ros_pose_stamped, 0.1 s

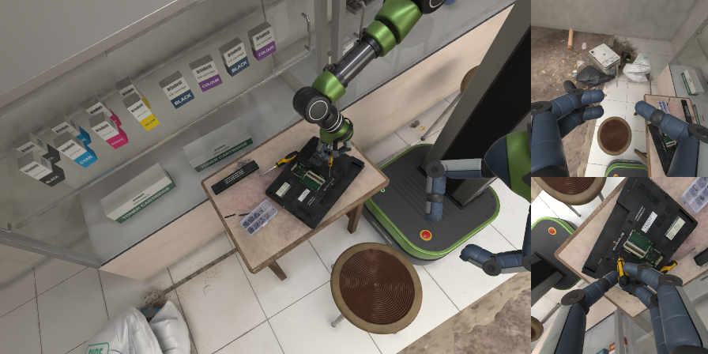R 430 -171 819, 7 -3 -100, 81 -58 7, 0, tips 0 -7 144, 12 13 146, -12 6 146. L 558 202 1234, 76 0 -64, 1 -100 1, 38, tips 0 28 129, 12 -27 130, -12 -27 130. Camera 734 207 1608, -10 -48 -87, -84 51 -18
right_pose: {position: {x: 0.4304, y: -0.1715, z: 0.8191}, orientation: {x: 0.888, y: 0.459, z: 0.023, w: 0.028}}
right_gripper: {position: 0.0000}
right_thumb: {thumb_x: 0.0000, thumb_y: -0.0074, thumb_z: 0.1444}
right_index: {index_x: 0.0115, index_y: 0.0134, index_z: 0.1460}
right_middle: {middle_x: -0.0115, middle_y: 0.0058, middle_z: 0.1459}
left_pose: {position: {x: 0.5578, y: 0.2015, z: 1.2344}, orientation: {x: 0.907, y: 0.004, z: 0.422, w: 0.001}}
left_gripper: {position: 0.0376}
left_thumb: {thumb_x: 0.0000, thumb_y: 0.0280, thumb_z: 0.1295}
left_index: {index_x: 0.0115, index_y: -0.0266, index_z: 0.1302}
left_middle: {middle_x: -0.0115, middle_y: -0.0266, middle_z: 0.1302}

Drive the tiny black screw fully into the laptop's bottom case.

right_pose: {position: {x: 0.4297, y: -0.1747, z: 0.8195}, orientation: {x: 0.687, y: 0.726, z: 0.024, w: 0.018}}
right_thumb: {thumb_x: 0.0000, thumb_y: 0.0052, thumb_z: 0.1387}
right_index: {index_x: 0.0115, index_y: -0.0026, index_z: 0.1390}
right_middle: {middle_x: -0.0115, middle_y: -0.0009, middle_z: 0.1431}
left_pose: {position: {x: 0.5576, y: 0.2017, z: 1.2344}, orientation: {x: 0.907, y: 0.004, z: 0.422, w: 0.001}}
left_gripper: {position: 0.0373}
left_thumb: {thumb_x: 0.0000, thumb_y: 0.0282, thumb_z: 0.1296}
left_index: {index_x: 0.0115, index_y: -0.0267, index_z: 0.1301}
left_middle: {middle_x: -0.0115, middle_y: -0.0271, middle_z: 0.1300}
